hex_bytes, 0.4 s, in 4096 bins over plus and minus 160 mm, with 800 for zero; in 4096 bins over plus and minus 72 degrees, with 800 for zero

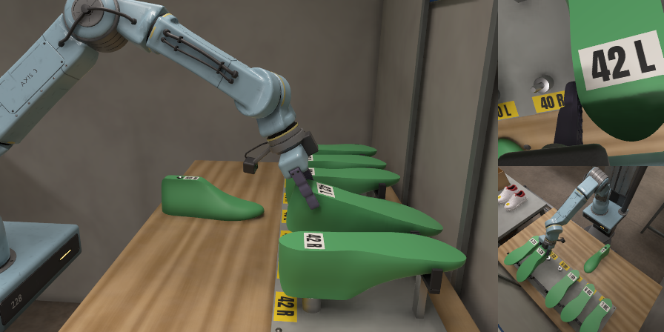R 117 273 763, 49 87 -6, -14 1 -99, 66. Base. Camera 433, 0 29 96, 100 0 0

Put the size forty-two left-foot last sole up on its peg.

7A480C8507FC85A808351800800800
